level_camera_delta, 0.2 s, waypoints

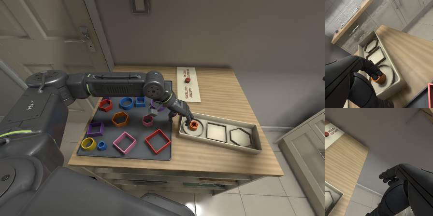R 409 208 223, 0 100 0, 31 0 95, 81, tips 13 -10 103, 18 89 104, 3 90 105, -11 90 102, -24 88 86. L 68 450 295, 1 100 0, -99 1 13, 50, tips 12 -8 105, 20 -70 105, 6 -71 105, -9 -34 55, -18 -33 50. Base. Head 18 51. Camera 529, 0 77 63, 100 0 0

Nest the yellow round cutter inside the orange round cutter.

R500500500500500500500 L432495486499487500501i500500500m500500500r500500499l501500500 B500500500
